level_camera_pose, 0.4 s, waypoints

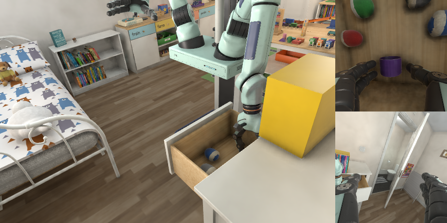R -163 158 967, -2 7 -100, -96 -29 0, 152, tips 0 -92 177, 15 90 178, -15 90 178. L 249 641 595, 4 97 -23, -59 21 78, 75, tips 0 50 177, 15 -48 178, -15 -48 178. Camera 681, -7 56 82, 99 12 0
R459540492498507400404471500152t500500500i500500500m500500500 L562660399504597477441521578075t500500500i500500500m500500500

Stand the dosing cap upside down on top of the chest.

L562660399504597477441521578073t500498500i500502500m500502500
